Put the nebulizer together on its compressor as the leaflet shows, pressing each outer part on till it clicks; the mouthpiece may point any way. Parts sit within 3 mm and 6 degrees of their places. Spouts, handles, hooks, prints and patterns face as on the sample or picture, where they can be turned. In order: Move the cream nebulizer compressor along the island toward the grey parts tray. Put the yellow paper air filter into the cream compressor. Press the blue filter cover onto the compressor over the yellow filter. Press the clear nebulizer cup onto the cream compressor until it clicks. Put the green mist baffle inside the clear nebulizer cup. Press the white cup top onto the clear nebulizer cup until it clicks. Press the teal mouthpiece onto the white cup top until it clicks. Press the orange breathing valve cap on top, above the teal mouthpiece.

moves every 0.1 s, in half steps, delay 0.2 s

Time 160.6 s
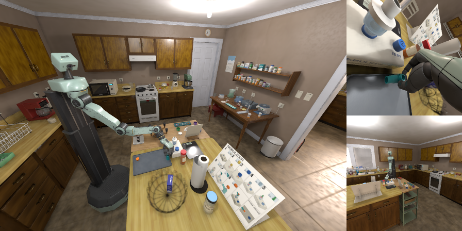C529 R492712440491593465594497467010t519536649i521577650m508552590r487549580e381663473

Ri501496499
R500498500t501509497i501490497m500500497r500500497
R500486500t502516495i503485495m500499496r500500496
R501470502t502517494i502485495
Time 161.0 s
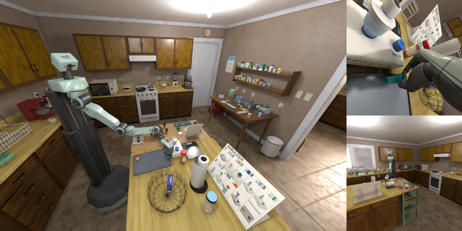C529 R492711440491593465594497466008t519537649i521575650m508553590r487549580e381663473

R504446513500492500500t502518495i503483495m500500496r500500497
R508426527500482500500t502517495m500500496r500500497
R514426540500474500500m500500496r500500497
R517438549501470502500m500500496r500501497
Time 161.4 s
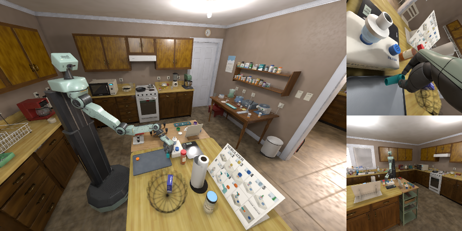C529 R493702442493593465596496471005t519538648i521574650m508552585r487549575e382662473

R518446551501466502500m500500496r500501497
R518450551500466500500
R518450551500466500500t503517495m500500497r500501497
R519450553501466502500
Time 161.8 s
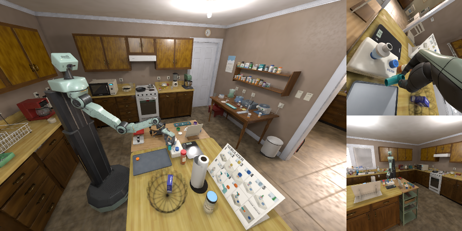C529 R497687454502593464600497498005t519538648i522574650m508552579r487550571e384660475

R520452552501466502500m500501498r500501498
R520452550500466500500
R518454551502466499500m500502498r500501499
R518456551502466499500
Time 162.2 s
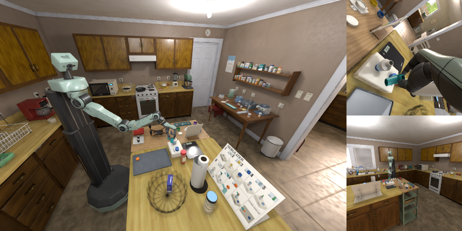C529 R502677464510593465598498521006t519538648i522574650m508553577r486551569e387656476

R516476545501468502500
R514494540501474502500
R509514522502486499500
R504522507
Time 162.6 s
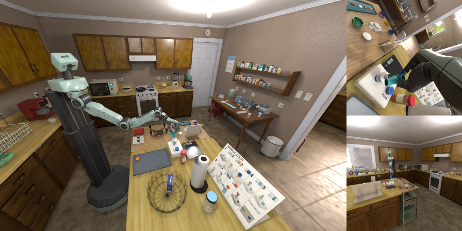C529 R506670476518593468588498547007t519538648i522574650m508554575r486551568e392649478

R500518500
R499506498
hold
hold
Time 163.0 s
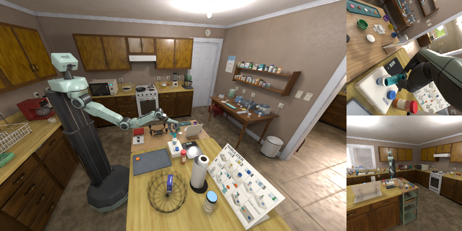C529 R507674477520593469587497549007t519538648i522574650m508555575r486551568e391650478

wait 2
R497502499503498501500
R499508498504498501500
R499512498504500501500t504517495
R499516498
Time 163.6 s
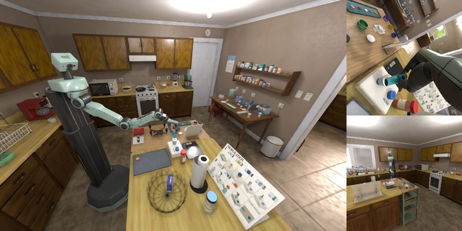C529 R507674477520594470587497549007t519538648i522574650m508555575r486551568e391650477

R500518500
R500516500
R498516501500500500500
hold
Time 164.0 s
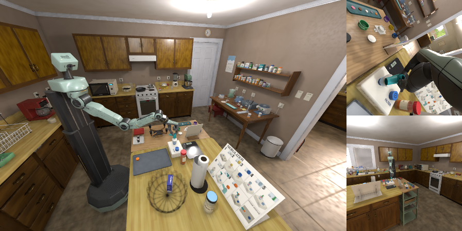C529 R507677477520594472587496549007t520538648i522574650m508555575r486551568e391651477

R501514497
R501514497
hold
Rt504521493i503480492m500499501
